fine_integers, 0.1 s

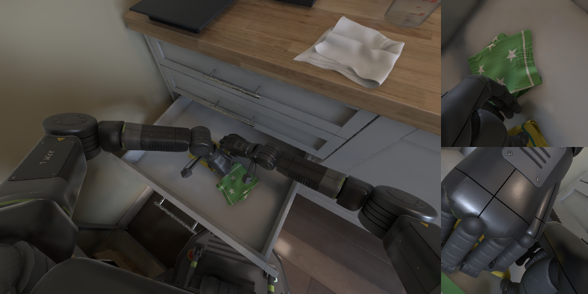R 517 107 508, 23 30 -92, 28 89 36, 27, tips 15 26 124, 21 68 125, 4 68 125, -13 68 122, -28 70 110. L 430 137 507, 22 31 -93, 27 89 36, 27, tips 15 -26 124, 21 -67 125, 4 -68 125, -12 -68 122, -27 -70 109. Base. Head 14 46. Camera 211 20 1153, 44 17 -88, 23 -97 -7
51739,10704,50752,4721,28735,5114,2684,1503,2591,12397,2120,6764,12532,394,6787,12508,-1282,6762,12178,-2806,6952,10953,42984,13694,50678,4628,28859,5111,2671,1476,-2586,12407,2099,-6732,12527,421,-6782,12525,-1241,-6777,12166,-2731,-7022,10889,0,0,0,2445,8039

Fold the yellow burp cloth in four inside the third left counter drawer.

51119,9706,52415,4710,28809,4826,2713,1494,2573,12399,2123,6761,12530,384,6859,12536,-1278,6818,12163,-2771,6879,10980,42413,12816,52652,4774,28983,4769,2712,1472,-2598,12407,2131,-6782,12528,383,-6835,12494,-1239,-6784,12163,-2735,-7026,10886,6,5,1,2440,8042
